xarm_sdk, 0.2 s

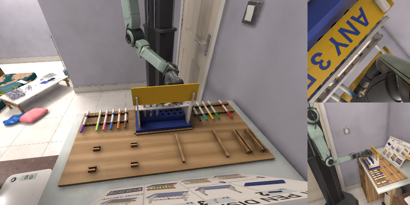R 206 523 165, 95 24 17, -26 96 9, 0, tips 19 42 149, 21 68 151, 8 53 78, -14 51 70. Base. Camera 453 913 489, -39 -68 -62, -86 51 -1
arm.set_servo_cartesian([205.7, 522.9, 164.7, 26.2, 78.8, 41.0])
arm.set_gripper_position(0)
arm.move_thumb(19.4, 42.1, 149.0)
arm.move_index(21.4, 68.4, 151.3)
arm.move_middle(8.1, 53.4, 78.0)
arm.move_ring(-14.1, 50.9, 69.5)
base.move(0.0, 0.0, 0.0)

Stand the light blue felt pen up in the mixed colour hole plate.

arm.set_servo_cartesian([205.9, 523.5, 163.0, 26.5, 79.0, 41.3])
arm.set_gripper_position(5)
arm.move_thumb(19.6, 41.9, 148.6)
arm.move_index(21.4, 69.4, 151.3)
arm.move_middle(8.1, 53.4, 77.9)
arm.move_ring(-14.2, 50.9, 69.6)
